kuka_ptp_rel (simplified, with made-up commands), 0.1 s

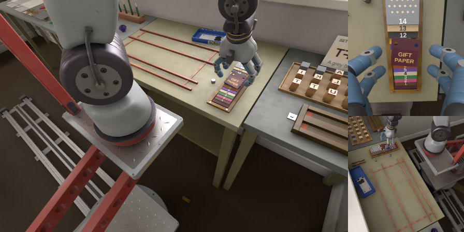R joints 33 15 145 47 10 11, 629 -176 851, 26 -1 -97, 0 -100 1, 73, tips 19 -45 147, 18 44 146, -18 44 146, -18 -44 146. Torso joints 354. Base. Camera 174 -321 1225, 43 44 -78, 60 -79 -11

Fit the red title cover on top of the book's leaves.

PTP_REL {A1 -0.16, A2 0.47, A3 0.12, A4 2.28, A5 -0.43, A6 -2.17}
GRIP(73.0)
